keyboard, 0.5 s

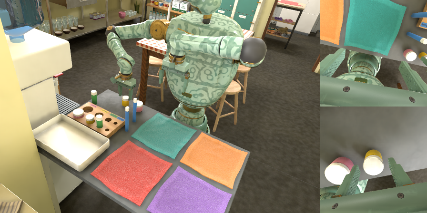R -120 753 1125, 0 100 0, -86 0 51, 58. L 115 539 929, 0 100 0, -87 0 49, 110. Base. Camera 816, 6 58 81, 99 -11 0

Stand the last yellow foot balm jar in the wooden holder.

R> d1 f22 w1 x2
